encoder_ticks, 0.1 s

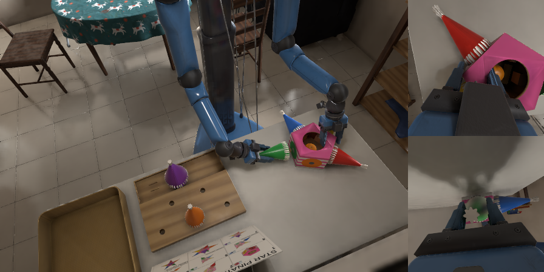R joints -6 0 67 65 -63 -101, 438 4 48, 19 83 -52, -97 22 0, 47. L joints 10 -2 94 10 -71 -25, 505 253 90, 39 -9 -92, -23 -97 0, 54. Torso joints 779. Base. Camera 900 -361 1094, -53 11 -84, 35 93 -10
1977,2051,2814,2787,1333,901,47,2159,2024,3122,2156,1246,1768,54,779,0,0,2048

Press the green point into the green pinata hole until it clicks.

1978,2052,2810,2791,1333,897,44,2157,2023,3124,2153,1247,1768,44,779,0,0,2048
